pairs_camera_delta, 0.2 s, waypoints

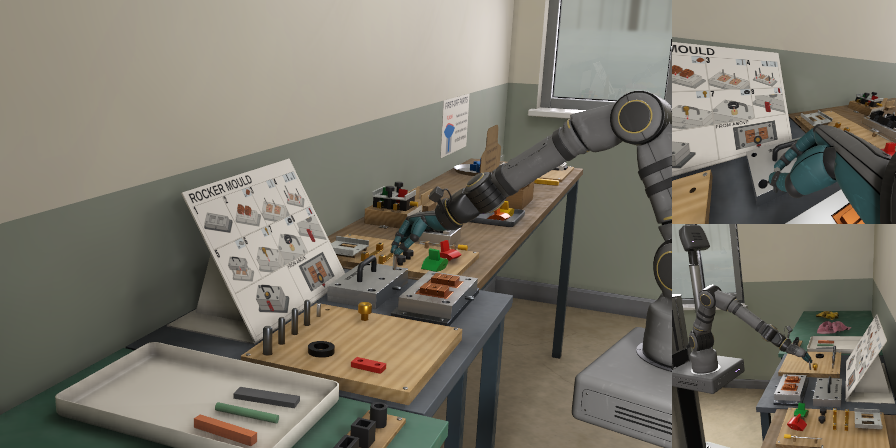R 123 52 1638, -63 78 -1, -33 -26 91, 0, tips 12 31 104, 14 47 105, 5 37 55. Base. Camera 557, 2 -97 -25

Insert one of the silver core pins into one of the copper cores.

position x=+95 y=-6 z=+50 rotation rx=-0.5 ry=+6.7 rz=+2.1 thumb thumb_x=+0 thumb_y=+6 thumb_z=-2 index index_x=+1 index_y=-6 index_z=-2 middle middle_x=+0 middle_y=+0 middle_z=+0 | base forward=+0 left=+0 turn_left=+0.0
